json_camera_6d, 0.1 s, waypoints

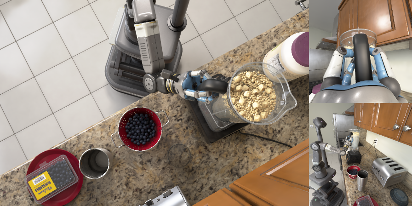R 160 -36 737, 67 15 -73, 26 87 41, 0, tips 0 -8 117, 8 0 117, 0 5 117, -4 0 117. Camera 1149, 2 -11 -99
{"arm": {"position": [0.160, -0.036, 0.737], "rotation": [-0.697, 0.464, -0.547, 0.259, 0.874, 0.412], "gripper": 0.000, "thumb": [0.000, -0.008, 0.117], "index": [0.008, 0.000, 0.117], "middle": [0.000, 0.005, 0.117], "ring": [-0.004, 0.000, 0.117]}}

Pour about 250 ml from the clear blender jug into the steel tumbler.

{"arm": {"position": [0.159, -0.037, 0.730], "rotation": [-0.725, 0.462, -0.511, 0.295, 0.879, 0.375], "gripper": 0.000, "thumb": [0.000, 0.014, 0.100], "index": [-0.024, 0.000, 0.088], "middle": [0.000, -0.024, 0.088], "ring": [0.023, 0.000, 0.088]}}
